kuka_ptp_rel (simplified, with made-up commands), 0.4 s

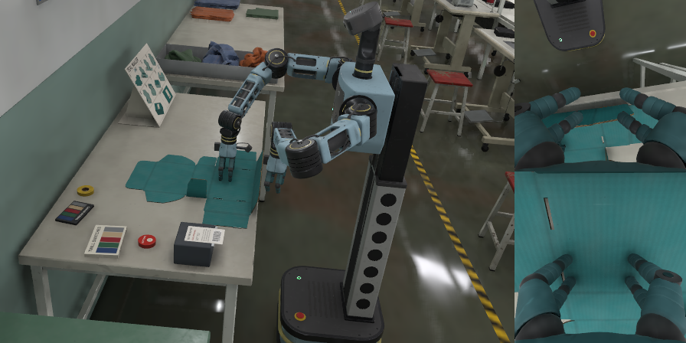R joints 95 9 -130 76 -72 54 149, 493 -54 797, 0 0 -100, 0 100 0, 75, tips 19 -46 131, 19 45 131, -19 46 131, -19 -45 131. L joints 79 55 -101 136 -109 81 163, 306 150 865, 0 0 -100, 17 98 0, 46, tips 19 31 115, 19 -31 115, -19 -31 115, -19 31 115. Torso joints 694. Base. Camera 362 1748 1807, 1 -88 -48, -99 -5 8

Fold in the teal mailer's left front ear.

R: GRIP(59.8)
R: SET_index({index_x 0.0, index_y 1.0, index_z 0.3})
L: PTP_REL {A1 -1.98, A2 -0.63, A3 -1.48, A4 -1.64, A5 -2.83, A6 -1.68, A7 -0.23}
